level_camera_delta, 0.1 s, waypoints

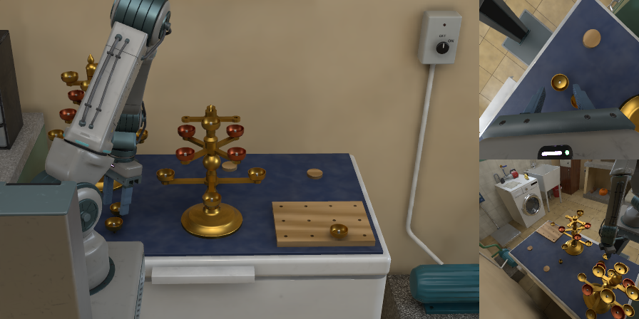R -288 929 1431, -14 98 -15, -72 0 70, 55. Base. Camera 1019, 1 49 87, 100 -1 0

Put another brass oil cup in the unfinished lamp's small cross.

R492542494501500501500 B500500500
